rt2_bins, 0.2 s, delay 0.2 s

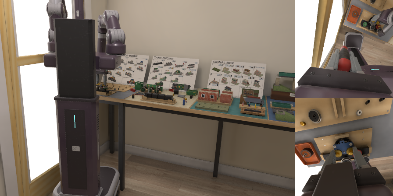R 393 -1 70, -1 0 -100, -28 -96 0, 56. L 263 237 358, -1 0 -100, -13 -99 0, 30. Base. Camera -1618 -545 507, 96 8 -26, 9 -100 3

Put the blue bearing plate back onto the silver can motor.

0 128 128 125 128 128 128 212 128 128 128 128 128 128 199 128 128 128
